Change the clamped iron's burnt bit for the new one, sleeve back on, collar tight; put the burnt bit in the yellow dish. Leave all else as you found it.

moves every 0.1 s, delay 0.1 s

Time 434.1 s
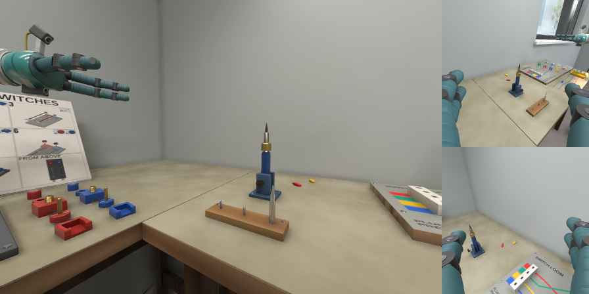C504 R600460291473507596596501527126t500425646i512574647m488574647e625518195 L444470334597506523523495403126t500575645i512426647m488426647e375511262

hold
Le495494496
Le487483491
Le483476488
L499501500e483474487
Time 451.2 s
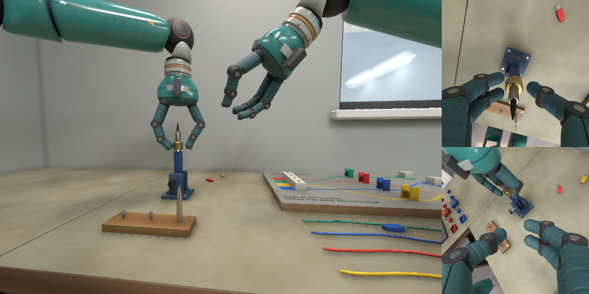C503 R507484332436573524565536567022t500480646i512519646m488519646e600478284 L476501345500600500600500508029t500524645i512478646m488478647e414453304

L500500500499554500500
L500500500500554500500e501501501
L500500500500554500500
L499500500499554500500
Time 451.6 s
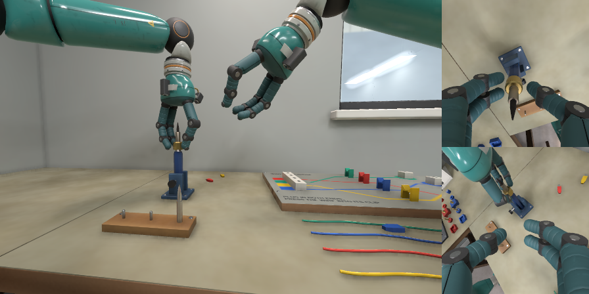C503 R507484332436573524565536567022t500480646i512519646m488519646e600479284 L476502345500600500575500434029t500524645i512478646m488478647e414455304

L499500500499554500500
L499501501499555500500
L500500501499555500500
L500500500499554499500e500500500
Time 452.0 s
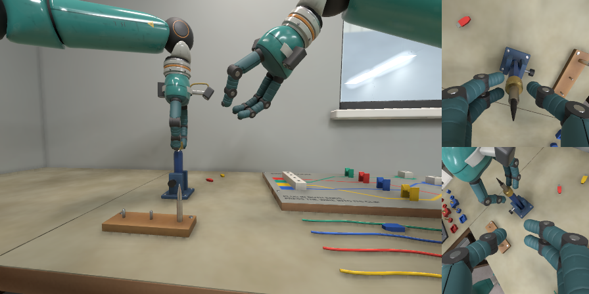C503 R507484332436573524565536567022t500480646i512519646m488519646e600478284 L475501345500600500505500400029t500524645i512478646m488478647e414456305

L500500500500554499500
L500500501500550500500
L500501500500532500500
L501500500500512500500
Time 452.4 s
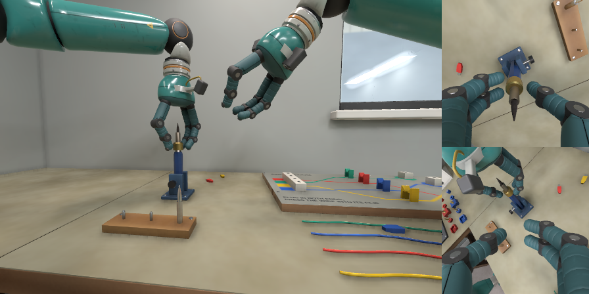C503 R507484331436573524565536567022t500480646i512519646m488519646e600479284 L475502345500600500434500425029t500524645i512478646m488478647e414458305

hold
hold
L500500501500499500500t500497500i500504500m500504500
L500500501500498500500t500489500i500511500m500511500
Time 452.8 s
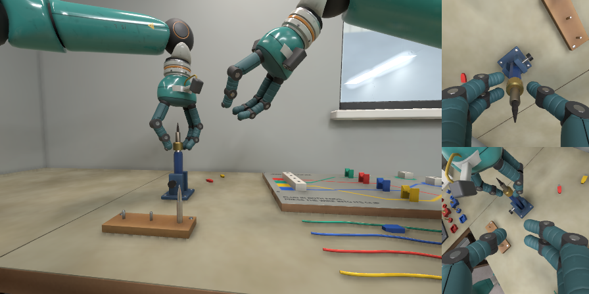C503 R507484331436573524565536567022t500480646i512519646m488519646e600479284 L475502345500600500426500433029t500524645i512478646m488478647e414458305

L500500500500496500500
L500500499500495500500t500497499i500503499m500503499
L500500500500490500500t500494497i500503498m500504498
L500500500500482500500t500489494i500507496m500508495
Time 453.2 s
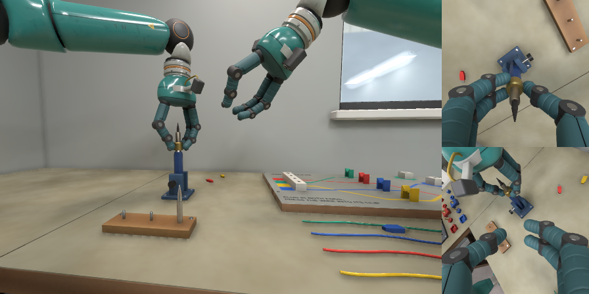C503 R507484333436573524565536566022t500480646i512519646m488519646e600479286 L475502347500600500429500429015t500517646i512486647m488485647e414458307

L500499500500467500500t500488495m500509496
L501499500501453500500t500487495i500509497m500509497
L501499500501447500500
L501499499501446500500e500494499
